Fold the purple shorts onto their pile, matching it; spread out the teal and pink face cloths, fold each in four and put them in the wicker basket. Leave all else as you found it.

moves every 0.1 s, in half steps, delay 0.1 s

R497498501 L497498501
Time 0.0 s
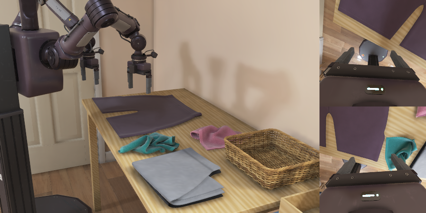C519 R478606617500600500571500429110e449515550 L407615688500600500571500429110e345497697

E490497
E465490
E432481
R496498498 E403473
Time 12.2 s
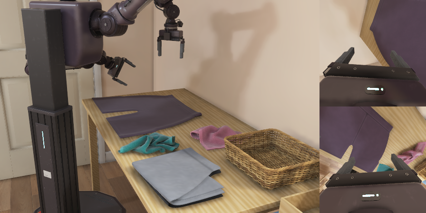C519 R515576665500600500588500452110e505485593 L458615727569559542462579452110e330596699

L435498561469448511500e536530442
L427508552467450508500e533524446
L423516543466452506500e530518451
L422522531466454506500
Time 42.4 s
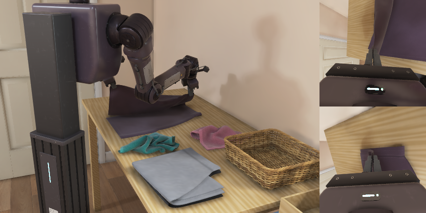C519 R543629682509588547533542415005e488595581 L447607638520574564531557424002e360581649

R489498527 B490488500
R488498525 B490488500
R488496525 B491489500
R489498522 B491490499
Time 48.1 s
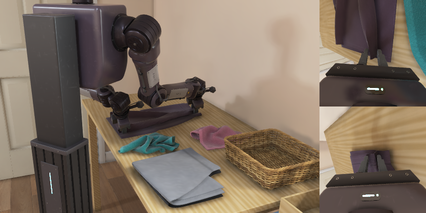C519 R548648672503579561531557424026e493594566 L460648604498580560531557424026e386594621

R510494479494500499503 L507494478496500498500
R514492474494500499500 L510494472495500496503
R514492471496500498500 L513492469493500497500
R511492470496500498504 L514492471494500499504
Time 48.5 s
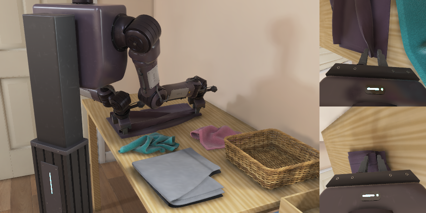C519 R550647669504581558531554422026e493595565 L461648600500582557532554422026e387595619

R505490472493500497500 L509490477496500498500
R499486477493500497500 L504488485495500496500
R492482481489500495500 L503484493491500497500
R487476485483500492504 L503478501488500496503
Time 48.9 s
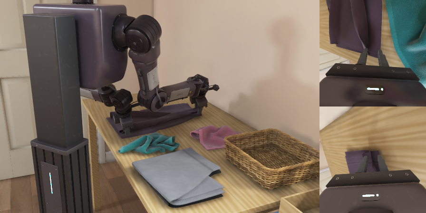C519 R552646664506583555532551420030e492597562 L464646596501584554532551420030e389596616

R483466482479500490500 L503466508487500495500
R478458479477500491500 L503458512486500493500
R476450475478500493500 L505450518486500493500
R477448477481500494500 L504450519489500495500
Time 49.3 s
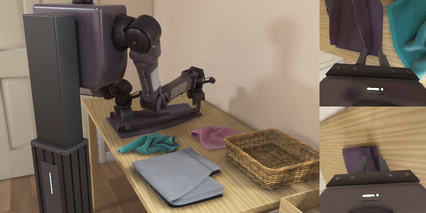C519 R549639659511590542535535413034e495598559 L465639597505590544534540415033e383598613

R485468486488500496500 L502470513493500497500
R494490495496500498500 L501490504
hold
hold
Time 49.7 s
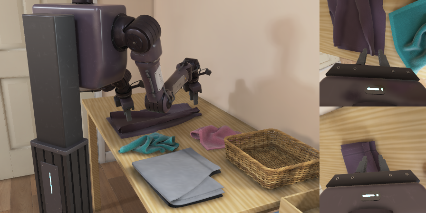C519 R545632656515593533536526410034e499598557 L466632600507592538535534413033e379599610

hold
hold
L498500497
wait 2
R499496498 L498498497
R499488498e502488503 L498490497e501490502
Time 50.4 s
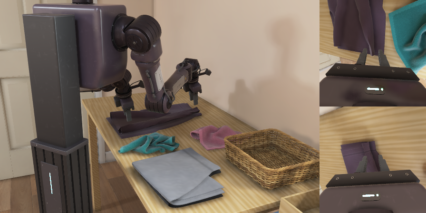C519 R545632656515593533536526410034e499598557 L466632600507592539535534413033e379599610

R499474498e502472503 L499474498e501474502
R499458498e502460503 L499460498e502462499
R499448498e503456505 L499450498e501460497
R499446498e502456506 L499448498e502460496
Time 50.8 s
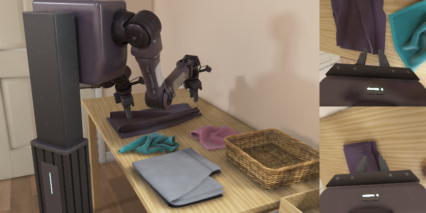C519 R545627656515593533536526410034e499593557 L466627600507592539535534413033e380594610

R499454498e502456506 L499454498e501460497
R497460499e502456503 L499460498e499460498
R499460498e502456503 L499462498e500460500
R499468498e499458503 L499468498e498460501
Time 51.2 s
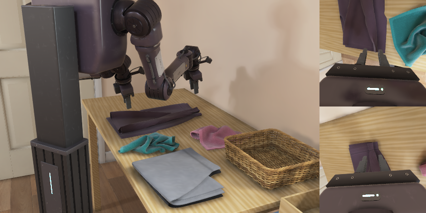C519 R545616656515593533536526410034e499584558 L466616600507592539535534413033e380585610

R496482498e499470503 L499482498e497470499
hold
hold
hold
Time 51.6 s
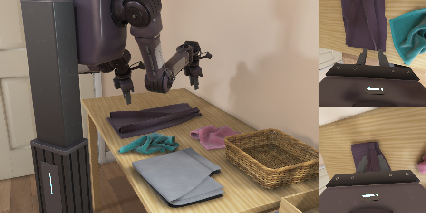C519 R545612656515593533536526410034e499578557 L466612600507592539535534413033e380579610

hold
R490506482495488496503 L508508536500506500503
R481518465491476494504 L518518573499510503504
R476522461490472492500 L519522584499512506500
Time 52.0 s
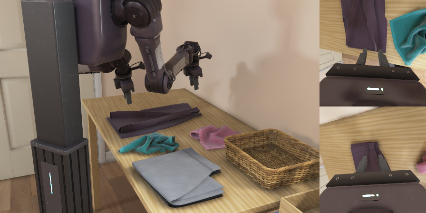C519 R545613655514594532540524411034e499578556 L467613603507592539533534412033e379579610

R477522462490472492505 L518522580501512504505
R476520465488472493500 L517520575499512503500e505512475
R478520467489474495500 L517520571499514503500e511512473
R476518468491474494500 L515520565499514503500e513506484
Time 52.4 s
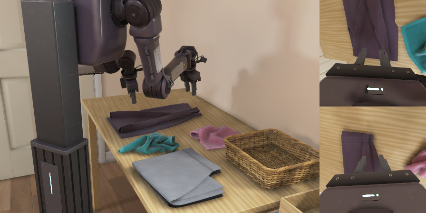C519 R540618647513595527559515421039e497581549 L471618621507593537524534409038e378581606

R474518469490472492500 L513516559499514503503
R474518472491474494500 L510516554497518507500
R473518475492476498504 L509516549496522508500
R471516476493476500500 L508516548496524508500
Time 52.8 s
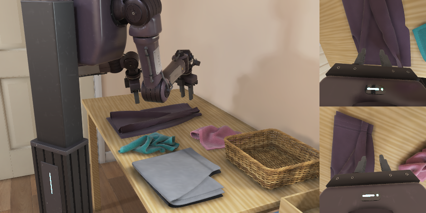C519 R534622640513596523575506434039e496583544 L474622635508593535511534407041e382582602

R470514477494476499505 L507516546496526508503
R470516477494476499500 L508514543494526509500
R468514478494476499500 L508512540494526509500
R469514480492476498500 L507512539496526508500
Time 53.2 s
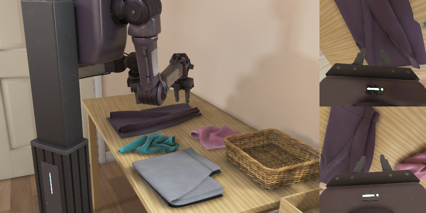C519 R528626635509597520586503448044e493584540 L476626645508595529491529405044e388583599

R470514481492476498503 L506514537496524508503
R470514481494478499500 L505514535496524508500
R469512483494478499500 L505512533496526508500
R470512484493476500500 L503512529494526509500
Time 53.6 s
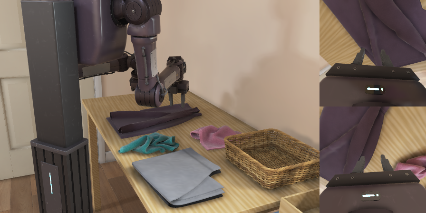C519 R522630631507598517594499465047e491585537 L478630654507597523470524408047e395582601

R473514485493476500503 L504512527494526509503
R475514485493476497500 L504512524496526508500
R475514485493476497500 L505512521496526508500
R474514486494478499500 L504512519495524506500
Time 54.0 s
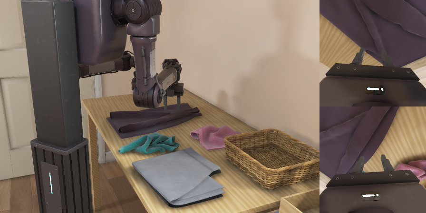C519 R516633628505599513598497483050e489585535 L479633660504598518451518415050e402580605

R473514489494478502503 L502512518493524504503
R475512488494478502500 L501512516492526503500
R475510488496480501500 L501512516494526502500
R473510489496480501500 L503510515495526503500
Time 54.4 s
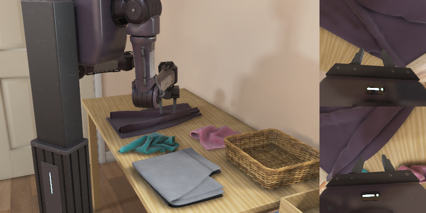C519 R510636626503600509600497500053e488586534 L480636665503599512434511426053e407577610

R474512491496480501503 L503510515495526503503
R476512490494478502500 L502512513494526502500
R479512490494478502500 L501512512494526502500
R480514492496480501500 L501512509495524503500
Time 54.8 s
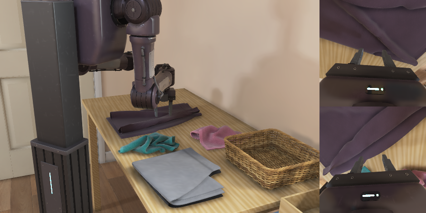C519 R505639624501600505599498517056e487586534 L481639669503600507420506440056e410573615

R482514495496480501504 L502512506493524504504
R489516495494478502500 L499514503493526504500
R492518496496480501500 L499516503494524502500
R496522498497488499500 L498520501496514501500
